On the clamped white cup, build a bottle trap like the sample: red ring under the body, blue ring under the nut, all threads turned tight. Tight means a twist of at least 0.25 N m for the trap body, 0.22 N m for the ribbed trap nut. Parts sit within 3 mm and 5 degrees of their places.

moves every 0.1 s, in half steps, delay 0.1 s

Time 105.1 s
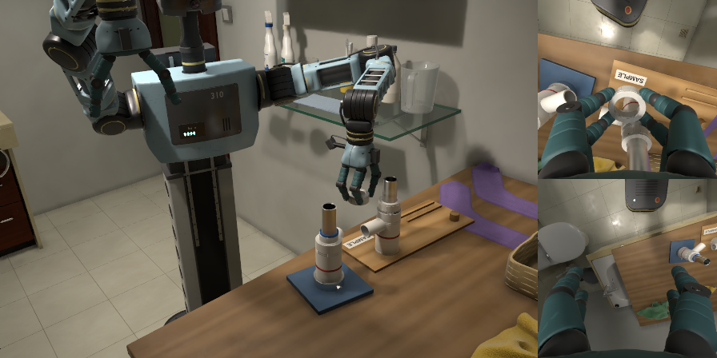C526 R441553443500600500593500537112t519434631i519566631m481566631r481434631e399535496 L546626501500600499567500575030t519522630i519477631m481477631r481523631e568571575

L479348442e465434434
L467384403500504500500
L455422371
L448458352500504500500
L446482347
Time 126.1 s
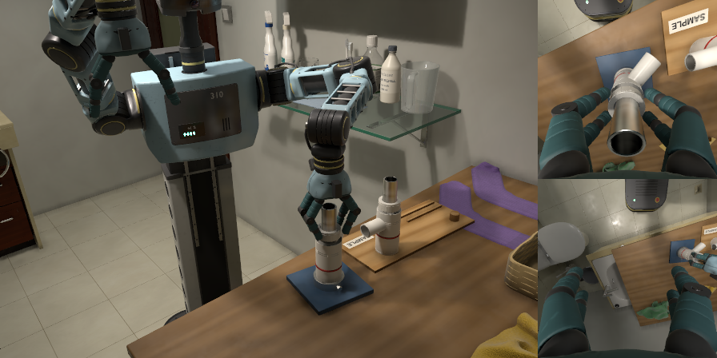C526 R440553443500600500593500537112t519434631i519566631m481566631r481434631e398535496 L524631461500600500588500548042t518529631i519471631m481471631r481529631e547571535

L499498502500414500500t500495500i500505500
L501500504500454500500t500495500i500501500m500499500r500496500
Li500499500r500496501
Lt501500500
L499498502t500492497i500515496m500515496r500489497
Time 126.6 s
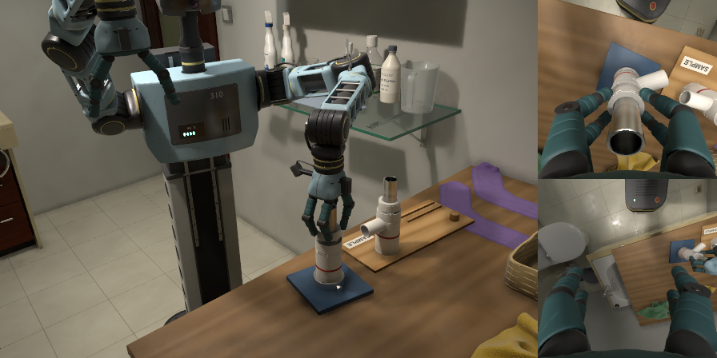C526 R440553443500600500593500537112t519434631i519566631m481566631r481434631e398535496 L524631462500600500564500577034t519523631i519473631m481471631r481523631e547570535

Lt500484494i500528490m500527491r500477491
hold
L499498502500508500500t500487496i500521493m500521494r500481493
L501498502500548500500t500488496i500520493m500519494r500482493
L501498502500596500500t500489497i500519494m500518495r500483494
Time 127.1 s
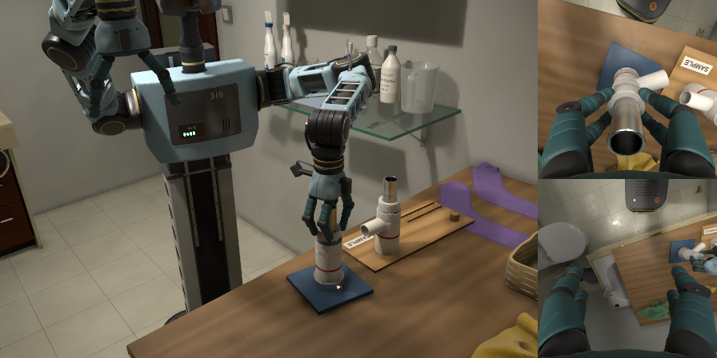C526 R440553443500600500593500537112t519434631i519566631m481566631r481434631e398535496 L524631461500600500571500570030t519521630i519476631m481475630r481522631e547570535

L502498501500636500500m500517495
L502498501500658500500m500518495
L500498500500664500500t499487496i500522493m500521494r500480493
L500498500500668500500t499486495i500524491m500522492r500478491
L498498499500668500500m500523492
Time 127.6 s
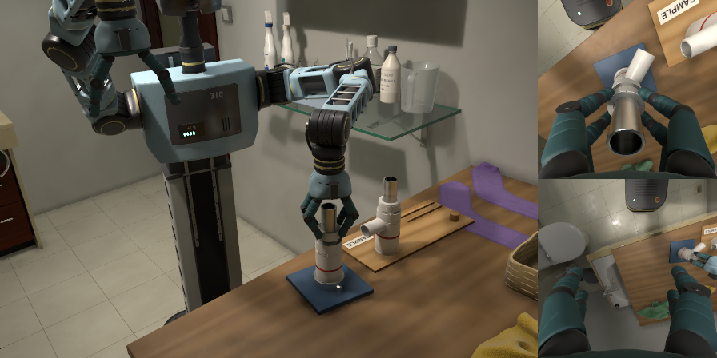C526 R440553443500600500593500537112t519434631i519566631m481566631r481434631e398535496 L524631461500600500599500488030t519521630i519476631m481475631r481522631e547573534

L498498499500670500500m500522492
L498498499500670500500t499487496i500523492m500522493r500480492
L498498499500670500500e495508495
L496498501500670500500
L496498501498670499500
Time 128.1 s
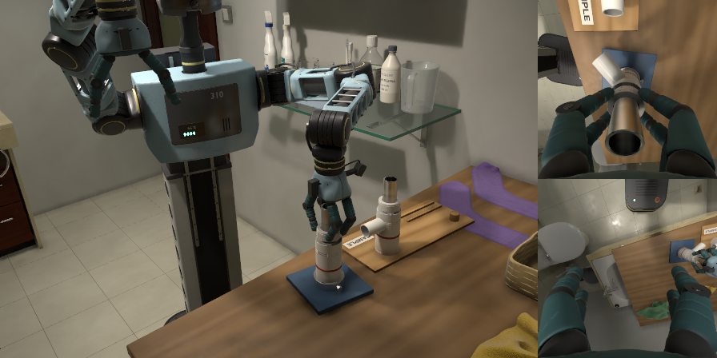C526 R441553443500600500593500537112t519434631i519566631m481566631r481434631e398535496 L524631461500600501534501406029t519521630i519476631m481475631r481522631e547575534

L496498501498668501500
L495498503499668502500
L495498503500668500500
L495498503500670500500
L495498505498670499500
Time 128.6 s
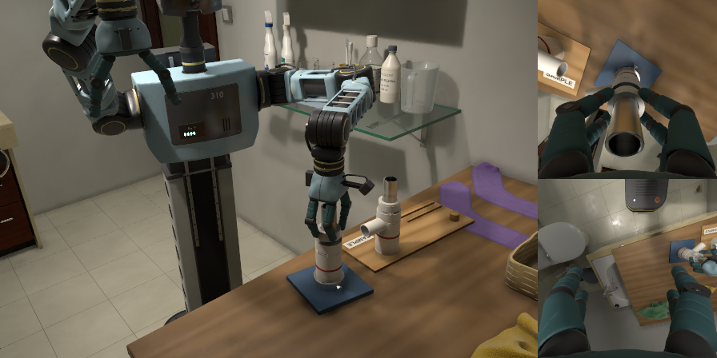C526 R441553443500600500593500537112t519434631i519566631m481566631r481434631e398535496 L524631461500600501431500427030t519521630i519476631m481475631r481522631e547576534

L496498505499670502500e500504500
L496498505499670502500
L498498506500670500500
L498498506500670500500
L498498506500668500500
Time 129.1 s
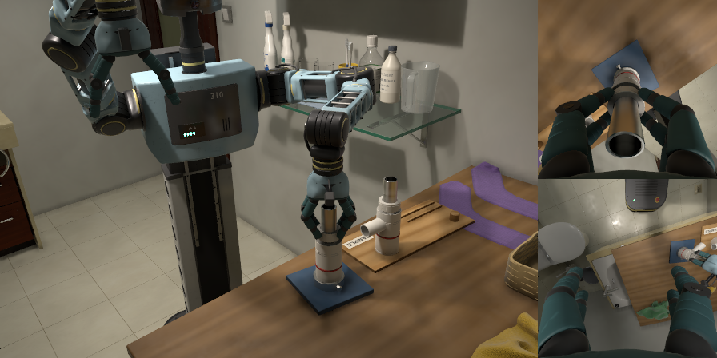C526 R441553443500600500593500537112t519434631i519566631m481566631r481434631e398535496 L524631461500600500404500529030t519521630i519476631m481475631r481522631e548577534

L500498506499668502500
L500498506499668502500t500491497i500517495m500516495r500485495
L501498504499670502500t500497499i500506499m500506499r500495499
L501498504500662500500t500501500i500499500m500499500r500501500
L501498504500620500500t500503500i500497500m500497500r500503500
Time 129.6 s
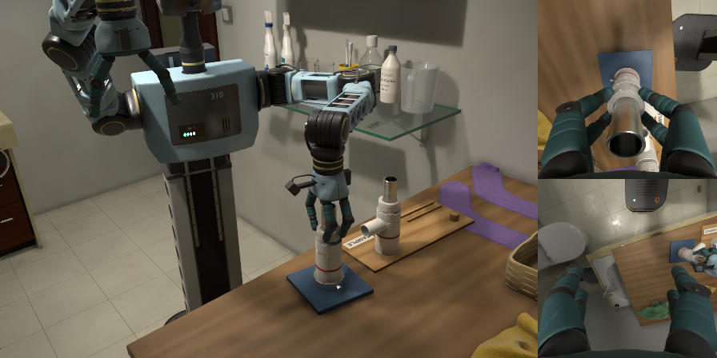C526 R441553443500600500593500537112t519434631i519566631m481566631r481434631e398535496 L524631461500600500482500598032t519522630i519474631m481474631r481524631e549579534

L501498504500572500500t500505500i500495500m500495500r500505500
L499498502t500507500i500495500m500495500r500506500
Lm500495500r500504500
Li500499500m500499500
Li500501500m500502500
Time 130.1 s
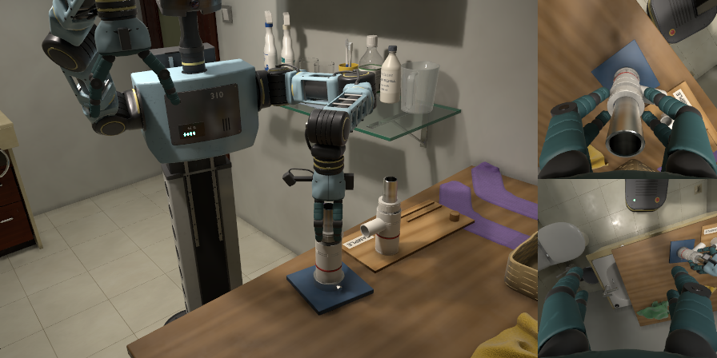C526 R440553443500600500593500537112t519434631i519566631m481566631r481434631e398535496 L524631462500600500513500599045t519530630i519469631m481468631r481529631e549580534

L499498502500494500500
L500498500500456500500e495492496
L500498500500412500500
L498498499501376498500
L498500501501358498500
L498500501500352500500
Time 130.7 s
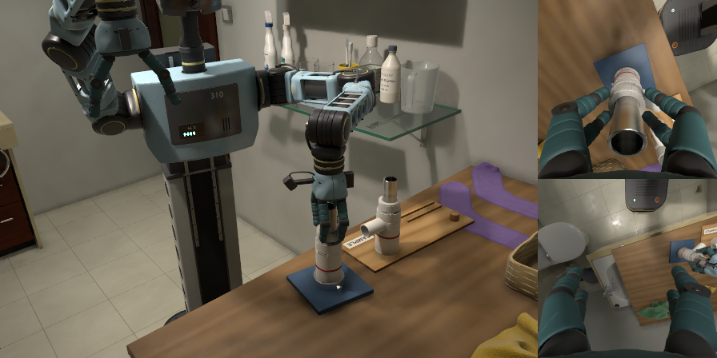C526 R440553443500600500593500537112t519434631i519566631m481566631r481434631e398535496 L524631461500600500471500596044t519530630i519470631m481470631r481529631e548578534

L499500502500350500500
L499498502500348500500
L499498502500348500500
L499498502500348500500
L499498502500348500500e496490499
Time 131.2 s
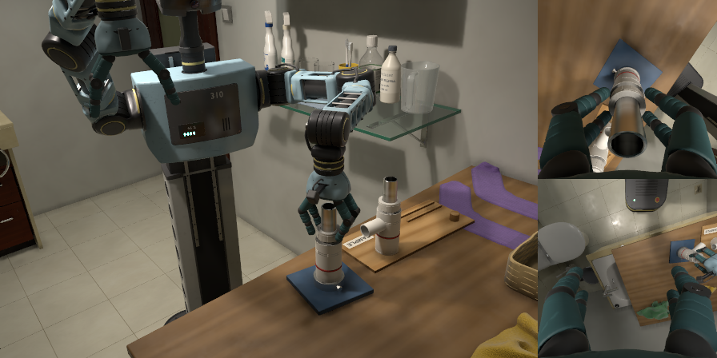C526 R440553443500600500593500537112t519434631i519566631m481566631r481434631e398535496 L524631461500600501404499529044t519530630i519470631m481470631r481529631e548578534

L499498502501348498500
L499498502501348498500
L499498504501348498500
L499498504500348500500
L499498504500346500500
